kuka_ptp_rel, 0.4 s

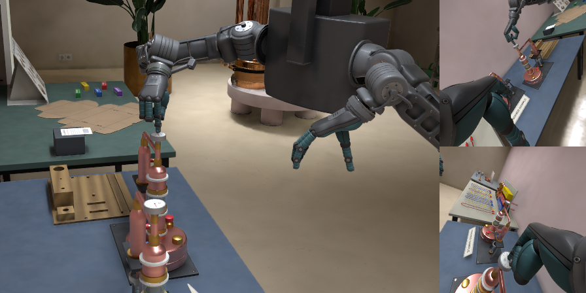R joints 61 57 -56 123 63 -65 32, 509 -132 389, 7 14 -99, 85 51 13, 0, tips 21 44 81, 17 49 125, 6 44 74, -10 40 66. L joints 4 57 16 131 89 -91 -18, 389 300 396, 0 0 -100, -58 82 0, 96, tips 15 12 123, 21 -106 124, 4 -106 125, -13 -107 122. Torso joints 411. Base. Camera 1390 920 851, -68 -64 -35, -70 71 5

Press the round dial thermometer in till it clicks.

R: PTP_REL {A1 1.04, A2 7.29, A3 4.88, A4 5.54, A5 7.00, A6 -0.98, A7 -0.72}
L: PTP_REL {A1 -0.22, A2 -0.10, A3 0.11, A4 0.12, A5 -0.07, A6 0.00, A7 0.00}
